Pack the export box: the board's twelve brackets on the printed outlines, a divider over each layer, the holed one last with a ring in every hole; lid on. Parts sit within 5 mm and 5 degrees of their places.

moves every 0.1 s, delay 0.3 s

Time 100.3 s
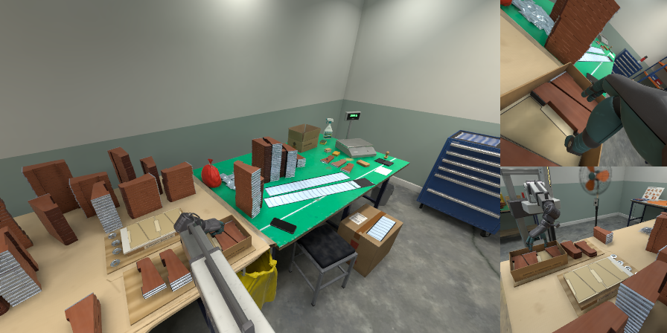C528 R452695429510599510570486570077t515501622i524593622m506594623r492530576l482532568e445646382

R455501468497500504500
R455501468497499503500
R456502469497499503500
R462510473497500503500
R469518479498500503500
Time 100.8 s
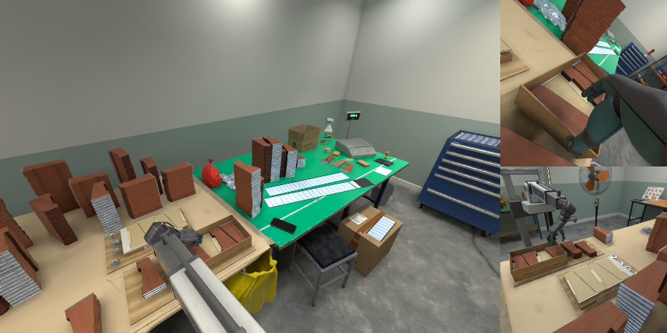C528 R427694411504600505571493570077t515501622i524593622m506594623r492531578l482533570e427644369

R482524488
R495523496
R500515500
hold
hold
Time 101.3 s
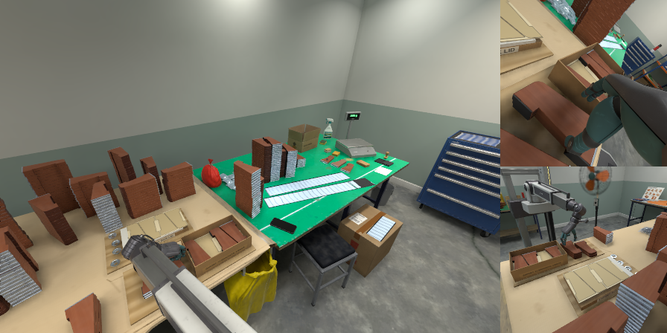C528 R412704399501600502571498571077t515501622i524593622m506594623r492531578l482533570e413651359

hold
hold
hold
R501500502
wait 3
R499509501t500503500i500491501m500497500
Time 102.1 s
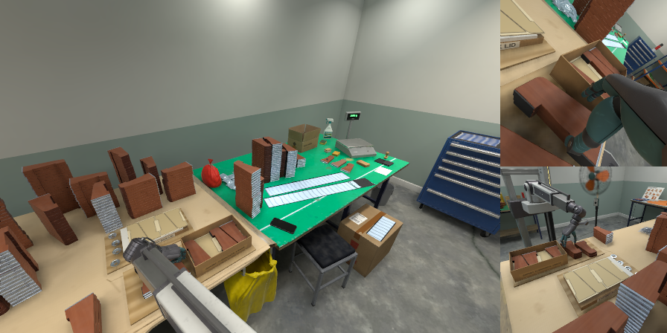C528 R412705399500600502571498571077t515501622i524593622m506594623r492531578l482533570e414652360

R499517501t500505500i500489501m500495500
R500514501
R500506501t500504500i500499500m500495500
Rm500495500
Rt500498500m500495500
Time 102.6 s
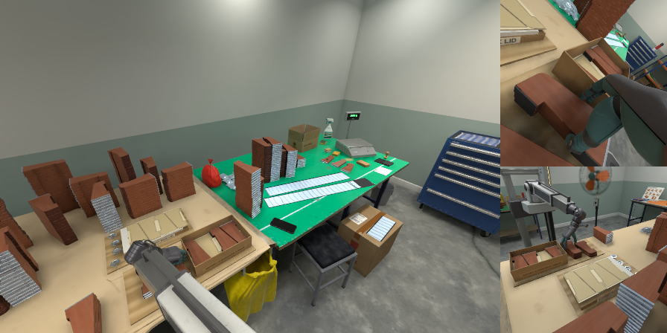C528 R412709399500600502571498571068t515504622i524585623m506590623r492531578l482533570e413655360

Rm500495500
Rm500495500
Rt500508499i500496500m500497499
Rt501522498i499489500m500492498r500499496l501499498
Rt502532495i499484500m500486497l501499496
Rt502532494i499483499m500482496r500499496l502499496
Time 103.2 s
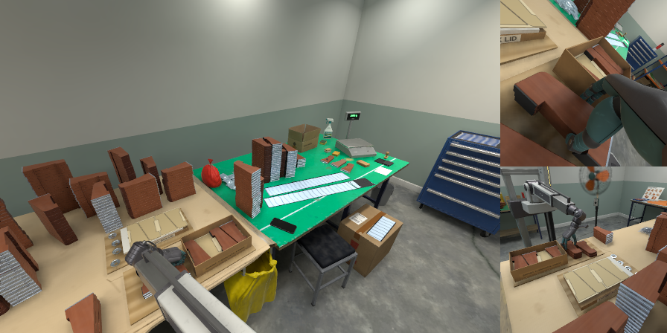C528 R412710399500600502571498571065t515504622i524585623m506583623r492531578l482533570e413656360

Rt502533493i499481498m500481496r500499496l502500496
Rr500499496l502500496
R500498501m499481496r500499496l501499496
R500495501r500499496l500499496
R500485501r500499496l500499496
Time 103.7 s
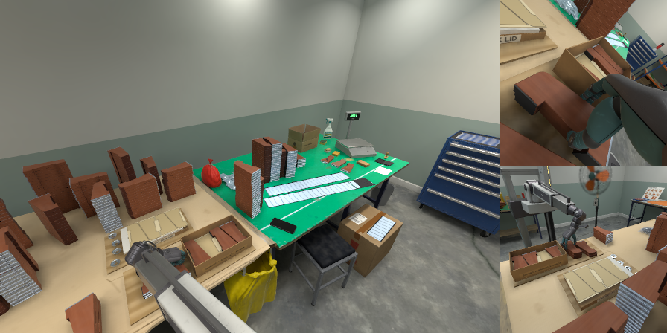C528 R412710399500600502571498571059t515508622i524582623m507583623r492530573l483531564e413656360

R500474501r500499496
R501463502500497500500r500499496l500500498
R503460503500492500500
R507475506500484499500
R510492509500476499500r500501498l501501500
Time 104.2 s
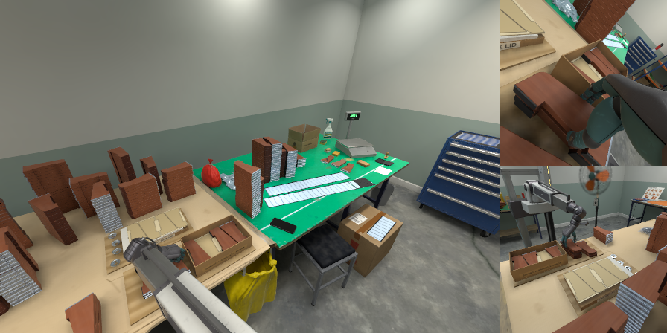C528 R412702399500600502570498571059t515508623i524582623m506583623r492528567l483530558e414647360

R511499511501472499500
R511501511502472499500
R511501510501472500500r500501498
R511501510501472500500
R511501510502472500500
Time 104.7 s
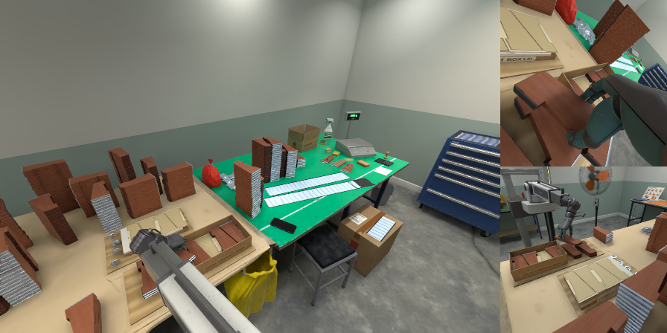C528 R416693403501600503537497593059t515508623i524582623m506583623r492528565l484531557e428642357

R511501510502472500500
R511501510501472501500
R511500511501472501500
R511500511501472501500
R511500511501472501500
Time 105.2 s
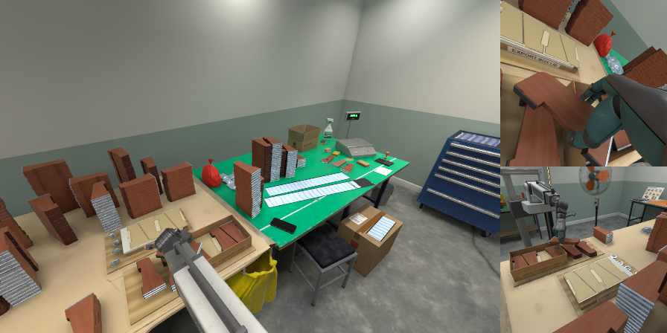C528 R422693409500600506485494599059t515508623i524582623m506583623r492529565l484531557e447642360

R511501511502472501500
R511501511501472501500
R511500511501472501500
R511500511501472502500
R511501511500472502500
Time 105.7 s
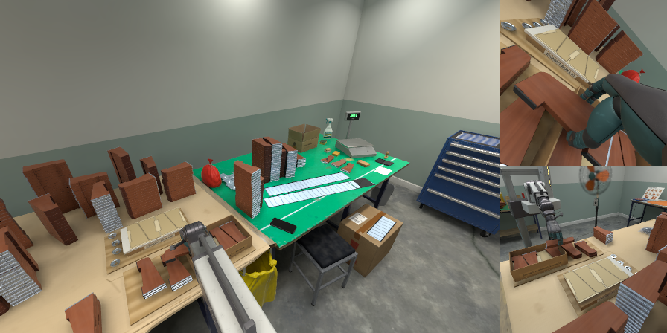C528 R427693414496600508441492580059t515508623i524582623m506583623r492529565l484531557e460643368

R511501511500472501500
R511500511500471501500
R511500510500471502500
R510501511500472502500
R510501511500472501500
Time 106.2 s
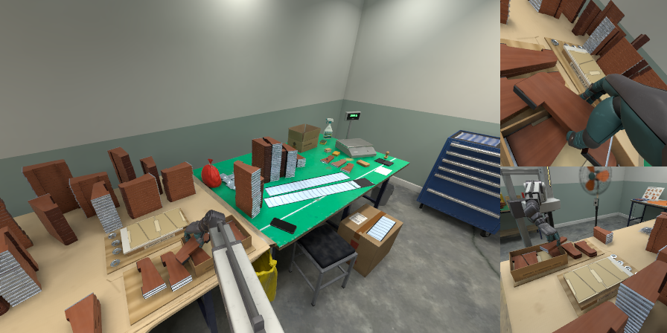C528 R433694419490599506409489539059t515508623i524582623m506583623r492529565l484531557e473644385

R511501511499472501500
R511501511499472501500
R510501511499472501500
R510501511499472501500
R510501511499472501500
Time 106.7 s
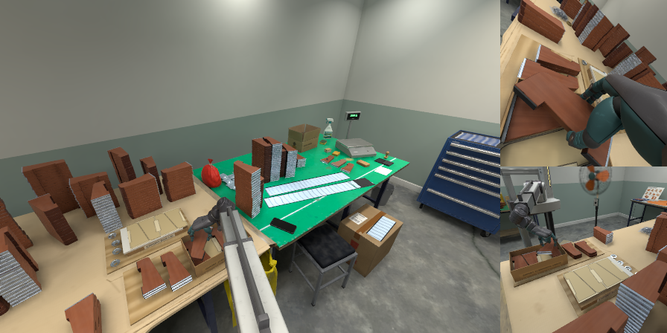C528 R439694425485599500403485481059t515508623i524582623m506583623r492529565l484531557e479646412

R509501510499474500500
R507501508498480500500
R505501505498486500500
R503501503499492499500
hold
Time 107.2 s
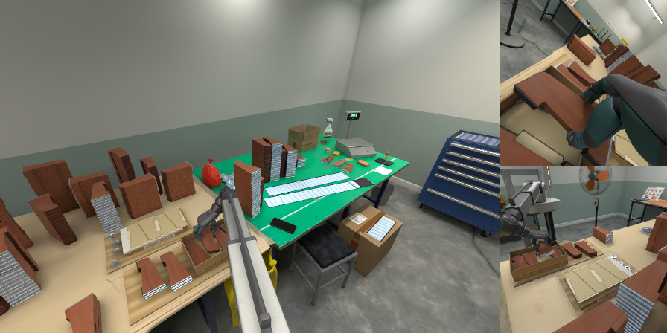C528 R444694430485599492424483437059t515508623i524582623m506582623r492529565l484531557e476648432

R499500500
hold
hold
hold
hold
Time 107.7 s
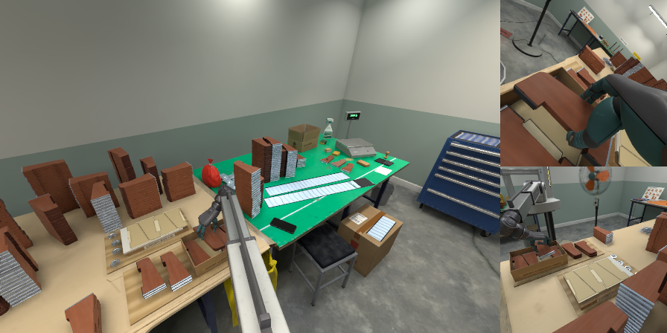C528 R446695431486598489431483430059t515508623i524582623m506582623r492529565l484531557e475648434

R499500499
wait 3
R499502500
R498508499
R499522499
R500533500
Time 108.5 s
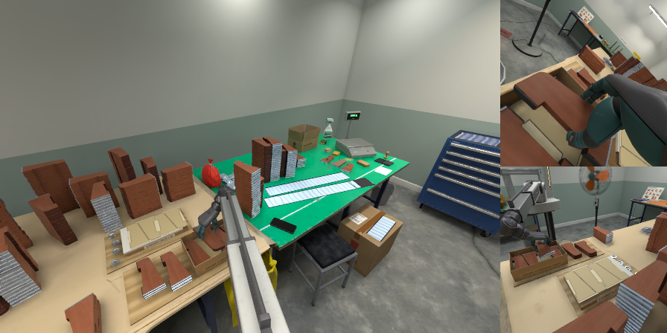C528 R445695431486598489431483430059t515508623i524582623m506582623r492529565l484531557e474648434

R500532500
R499524500
R499513500
hold
hold
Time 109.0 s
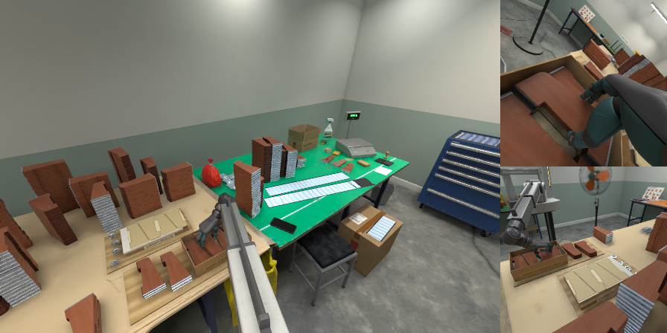C528 R445710431486598489431482430059t515508623i524582623m506583623r492529565l484531557e474661434

R500499500
Rt501525495i498487499m500486498
Rt500509499i499495500m500495499r500500499
Rt500499500i501500500m500500499r500500499l500500499
R499499500500499500500i501500500m500501500r499500500l499500500
Rt500499500i500501500r499500500l500500501
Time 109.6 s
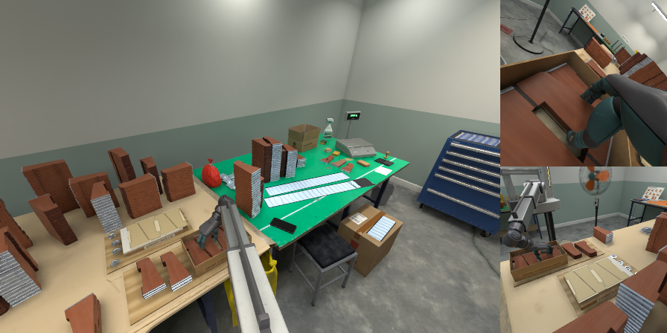C528 R445711431486598489431483430060t515508623i524583623m506583623r493529565l484531557e474662434

R499499499m500501500r500500501l500500501
R499498499t500497500i500503500m500503500r501500500l501500500
R498491499t500496499i500507500m500506500r500500503l500500502
R498484500t500498499i500506500r500499505l500499506
R498480499t500500499r499502509l499500510
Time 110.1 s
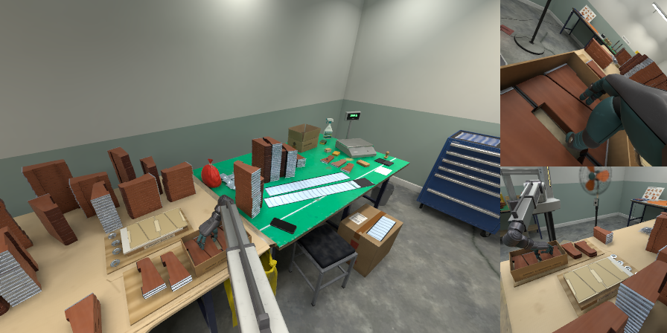C528 R445710430486598489431483429064t515506623i524584623m506585623r492529565l483531557e474662434

R498478499500501500500t500501500r499502508l500501510
R498475499t500501500l500501506
R498475499500501500500i499499500r500501503l500501504
R498484499r500501502
R499494500l500501502
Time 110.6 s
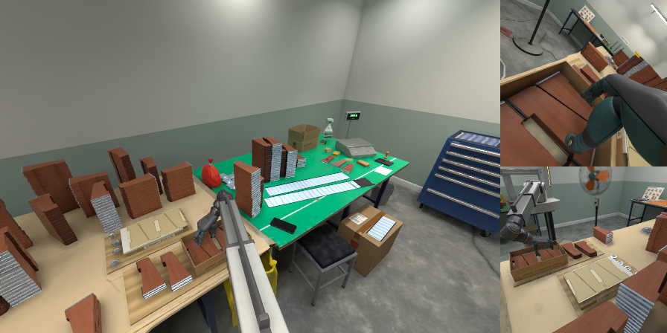C528 R444700430486598490431483430072t515504622i524591623m507590623r492530575l482531567e473654433

Rl500501502
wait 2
Rt499499500i499503500m499495500
Rt500494500i497507498m498483498
Rt500489500i494510497m499459481
Rt500488500i494510497m500458473
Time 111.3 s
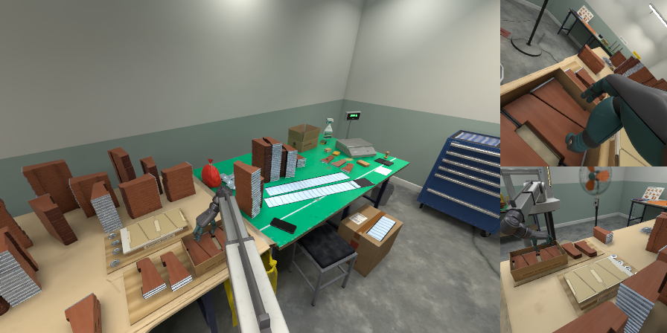C528 R443695430486598490430483430071t515504622i523590623m507590623r492532578l482532570e473648432

Rt500491500m500470474
Rm500488485
Rm501494492
Rm501496493
R498500500500501500500t500502500i499499501
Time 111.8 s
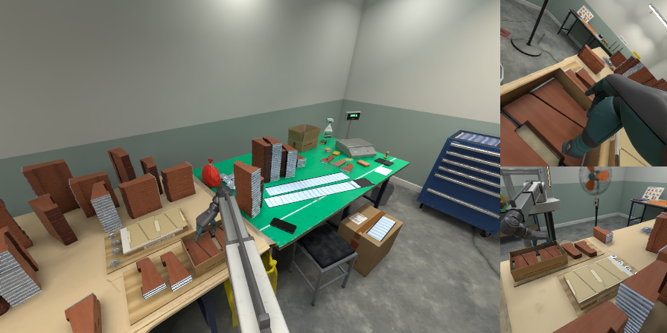C528 R443695430486598490430483430066t515491622i516602619m505541596r492532578l482532570e473648432

R490501502500507499500t500506500i499495502m500499497
R480501505499515497500t500509500i499493502
R471502507499522496500t500510500i500491503
R465502508499526495500t500509499i500491500
R463502509500528495500t500510493i500490493
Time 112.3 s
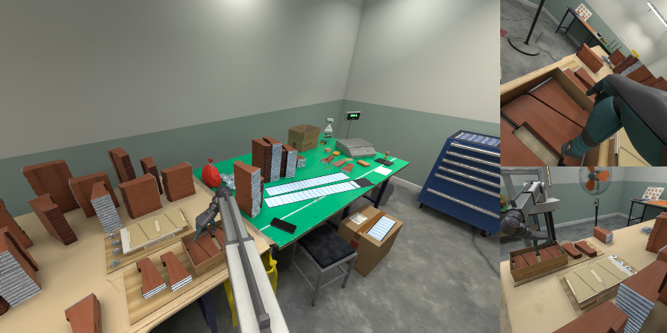C528 R440695430486599491425484436059t515494622i515599620m506536587r492532578l482532570e471648431

R462502509500529495500t500511487i500490487
R462502509500529495500t500509487i501491485
R462502509500529495500i500496493
R462502509500529495500t500501499i500499500
R462502509500529495500t500505499i500495500m500499498r500499498l501500499
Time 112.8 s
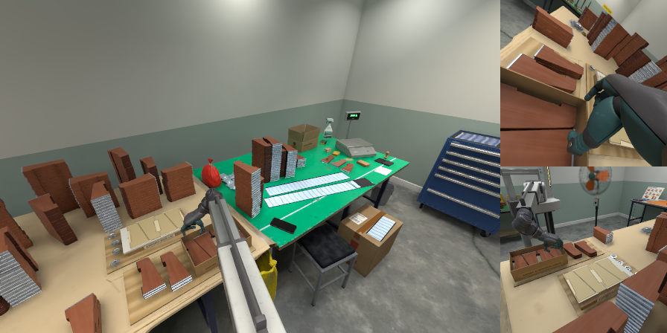C528 R422696435492599493402491480034t515511613i515583612m506536587r492532578l482532570e458647423

R462502510500529495500t500502499i500499498m500500499r500500499l500500501
R462502510500529494500t500502500i500499500l500500501
R461502510500529494500t501507498i501493497m500499497r500499497l501499498
R461502509500528495500t500501499i500500499m500500501r500499500l501500500
R463501509500528495500t501504498i501497498m500499499r500499498l501500499
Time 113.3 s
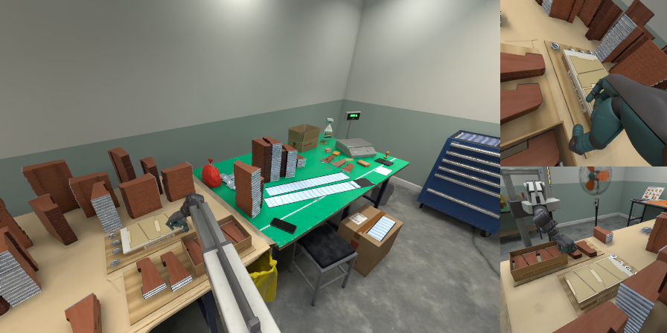C528 R403697439499600494404501529025t515517608i516578607m506536586r492531578l482532570e443646416

R465501509500526495500t500497500i499505499m500501502r500500501l500501502
R472501508501521496500
R480501506501515497500
R489500503501508498500i500501500
hold
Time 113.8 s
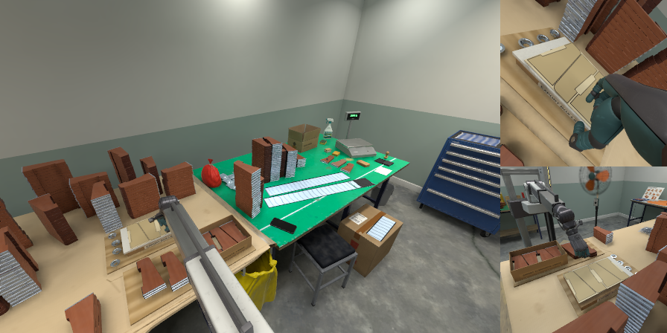C528 R384698444505599490432511573021t516520606i517576605m506535585r492531577l482532569e417644411

R500500500500501500500
hold
hold
hold
hold
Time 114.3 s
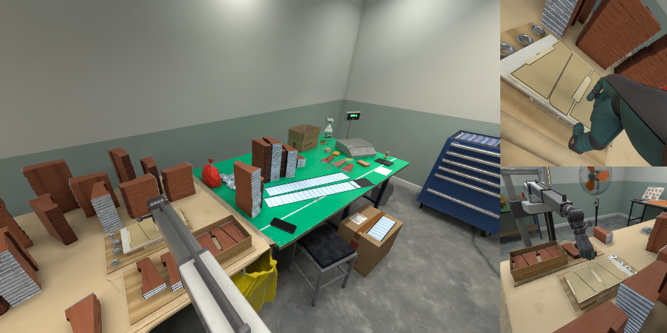C528 R378699445507599490444512582026t516518607i516580605m506536586r492531578l482532570e409644410

R501500501
hold
hold
R501500500
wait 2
B503499500
B512498500
